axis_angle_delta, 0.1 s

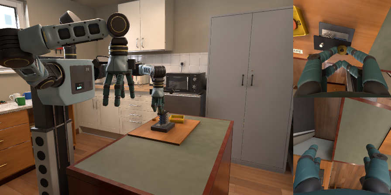R 481 -339 1144, 0 0 -100, 0 100 0, 112, tips 19 -66 131, 19 66 131, -19 66 131, -19 -66 131. L 500 145 986, -1 0 -100, -5 -100 0, 15, tips 20 16 130, 19 -16 130, -19 -5 126, -19 4 126. Base. Camera 730 -905 1253, -27 95 -18, 96 27 -1

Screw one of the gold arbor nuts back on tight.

right position: 0.0 0.0 0.0
left position: 0.0 0.3 0.1; rotation: 0.03 -0.06 -1.00 6.8; gripper: 0.1; thumb: -0.1 -3.8 -2.7; index: -0.1 5.0 -5.2; middle: 0.0 3.8 -3.8; ring: 0.0 -3.8 -3.9
base: 0.0 0.0 0.0
